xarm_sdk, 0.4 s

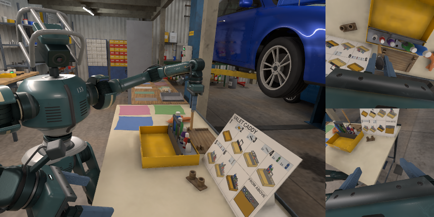R 612 -188 271, 14 81 -58, 99 -16 0, 110. L 458 473 289, 0 0 -100, -75 66 0, 21. Base. Camera 937 -367 588, -59 74 -31, 77 64 4
right.set_servo_cartesian([612.0, -188.2, 271.0, 179.7, -54.8, 80.8])
right.set_gripper_position(850)
left.set_servo_cartesian([457.8, 472.7, 288.7, -179.9, -0.1, -131.1])
left.set_gripper_position(160)
base.move(0.0, 0.0, 0.0)

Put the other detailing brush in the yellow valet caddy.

left.set_servo_cartesian([412.1, 517.7, 290.5, -180.1, -0.1, -131.1])
left.set_gripper_position(127)
base.move(-0.1, 0.1, 0.0)
